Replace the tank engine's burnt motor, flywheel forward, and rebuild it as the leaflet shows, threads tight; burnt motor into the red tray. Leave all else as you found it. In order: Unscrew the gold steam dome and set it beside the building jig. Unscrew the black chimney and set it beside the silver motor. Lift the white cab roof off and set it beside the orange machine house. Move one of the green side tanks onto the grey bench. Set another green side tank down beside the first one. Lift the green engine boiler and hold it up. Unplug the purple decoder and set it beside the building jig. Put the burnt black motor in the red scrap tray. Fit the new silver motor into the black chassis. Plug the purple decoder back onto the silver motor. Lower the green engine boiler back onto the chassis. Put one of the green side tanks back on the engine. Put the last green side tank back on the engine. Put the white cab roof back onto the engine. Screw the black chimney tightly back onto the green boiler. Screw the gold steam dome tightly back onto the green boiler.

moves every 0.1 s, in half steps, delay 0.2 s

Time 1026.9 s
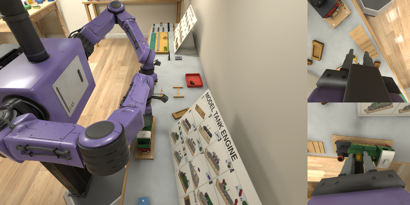C543 R486654380500600500533500406029e472578300 L489654434500600500434500575033e449570501

R500500500500398500500
R500500500500446500500
hold
hold
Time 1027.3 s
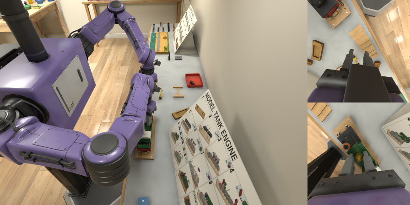C543 R486654380500600500589500454029e472586298 L489654434500600500434500575033e449570501

hold
R498500499500524500471
R498500499500552500500
R500500500500590500500e500472504
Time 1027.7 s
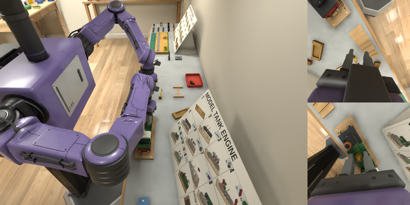C543 R486654380500600500590500457029e472587298 L489655434500600500434500575033e449570501

R498500499500616500500
R498500499500634500500e499460511
R498500499500640500500
R498500499500642500500e497454514
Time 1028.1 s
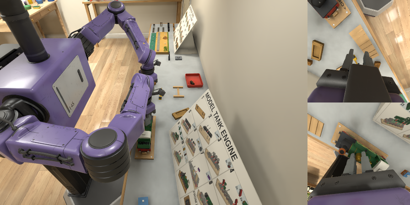C543 R486654380500600500557500418019e472582299 L489655434500600500434500575033e449570501

R497500501500642500500
R497500501500644500500e494450519
R499500502500644500500
R499500502500644500500e492452523
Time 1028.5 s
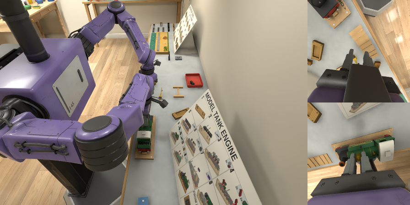C543 R486654380500600500477500403019e472574301 L489654434500600500434500575033e449570501

R499500502500642500500
R499500502500642500500e489452528
R499500502500642500500
R499500502500642500500e483448534
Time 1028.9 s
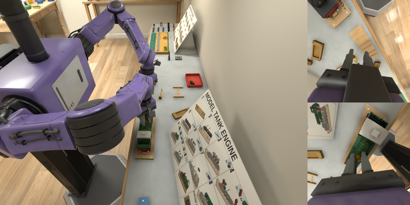C543 R486654380501600500412500453019e470565304 L489654434500600500434500575033e449570501

R499500502500642500500
R499500502500642500500e479450541
R499500502500644500500
R499500502500644500500
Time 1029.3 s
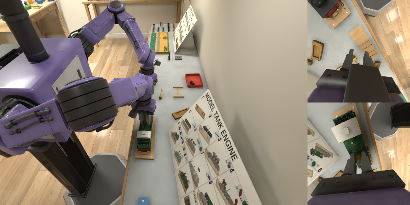C543 R486654380500600500406500534019e467556310 L489655434500600500434500575033e449570501

R499500502500644500500e469452551
R499500502500642500500
R500500500500640500500
R500500500500626500500e468464553
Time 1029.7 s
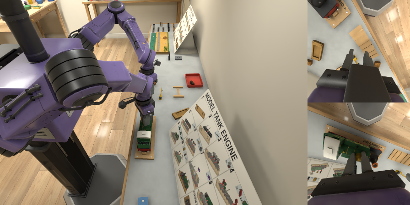C543 R486654380500600500463500593019e462547318 L489655434500600500434500575033e449570501

R500500500498610499500
R500500500498598499500
R500500500498594499500e473480540
R500500500500592500500
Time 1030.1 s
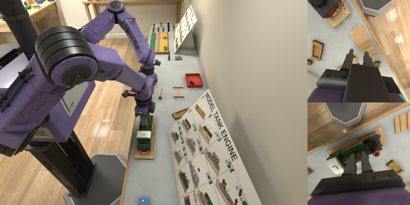C543 R486654380500600500535500594019e457541327 L489654434500600500434500575033e449570501

R500500500500586500500
R500500500500562500500
hold
hold
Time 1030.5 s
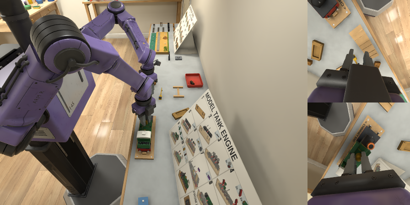C543 R486654380500600500577500564019e453538333 L489655434500600500434500575033e449570501

hold
hold
R500500500500502500517
hold
hold
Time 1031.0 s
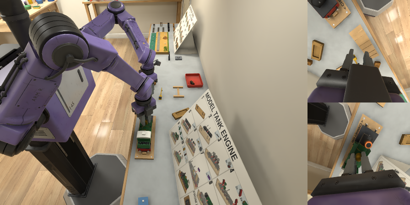C543 R486654380500600500582500557019e451537336 L489655434500600500434500575033e449570501

hold
R500488500
R500466500
R499442490
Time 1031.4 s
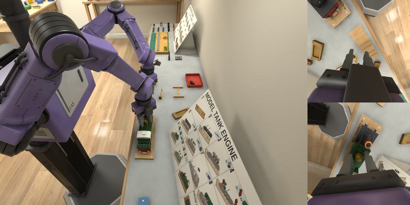C543 R486654380500600500583500556036e451537336 L489655434500600500434500575033e449570501

R498428471
R498436439e470462432
R495460403e471466417
R494490372500500500500e476476408
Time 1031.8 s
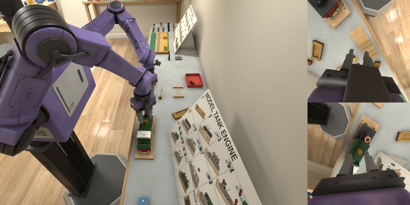C543 R486645377500600500583500556036e448533332 L489655434500600500434500575033e449570501

R494508354e477482406
R491518350e478490409
R491520354e478494414
R491518375e480500426
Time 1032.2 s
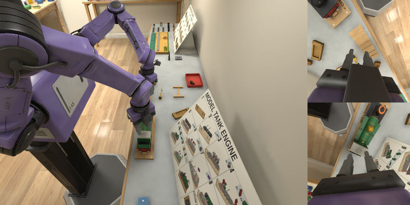C543 R485643356500600500583500556036e443528317 L489655434500600500434500575033e449570501

R494514402e483502444
R495510435e488502465
R498506467e496502484
hold
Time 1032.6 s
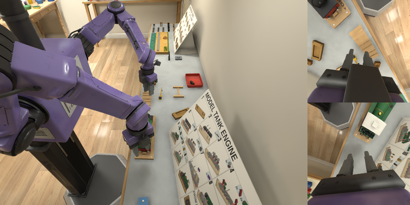C543 R483645336500600501583500556036e439527303 L489654434500600500434500575033e449570501

hold
hold
hold
hold
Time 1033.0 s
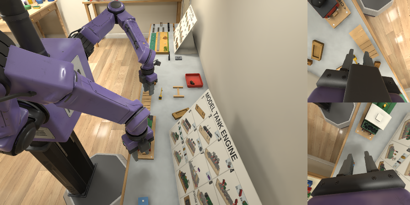C543 R483646334500600500583500556036e439528301 L489655434500600500434500575033e449570501

hold
hold
hold
hold
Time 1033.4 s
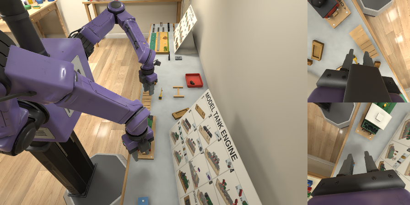C543 R483646334500600500583500556036e439528301 L489655434500600500434500575033e449570501

hold
hold
hold
hold
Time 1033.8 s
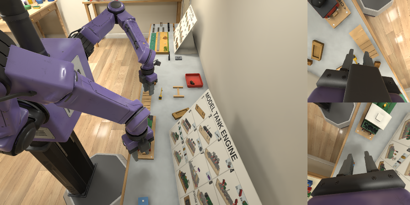C543 R483646334500600500583500556036e439528301 L489655434500600500434500575033e449570501

done
